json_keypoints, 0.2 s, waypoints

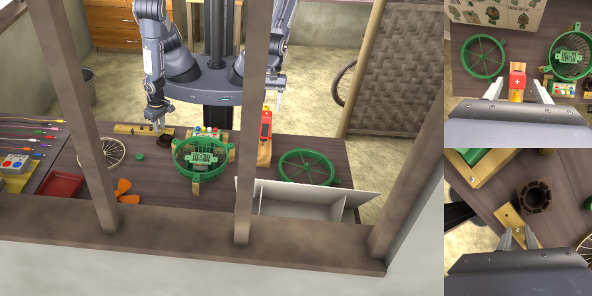R 291 -206 34, 0 0 -100, 87 -50 0, 26. L 390 232 255, 26 0 -97, -1 -100 0, 64. Base. Camera 1512 171 1085, -73 -7 -68, -10 99 1
{"right": {"points": [291.6, -205.9, 154.0, 271.4, -194.5, 34.0, 311.3, -217.5, 33.9]}, "left": {"points": [358.6, 231.7, 371.2, 388.9, 189.9, 255.0, 390.2, 273.7, 255.4]}, "base": [0.0, 0.0, 0.000]}

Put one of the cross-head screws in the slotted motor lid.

{"right": {"points": [291.1, -205.1, 150.9, 271.4, -193.5, 30.9, 310.9, -217.1, 30.9]}, "left": {"points": [358.3, 232.6, 371.1, 388.9, 190.0, 255.3, 390.1, 273.8, 255.1]}, "base": [-0.1, 0.4, 0.001]}
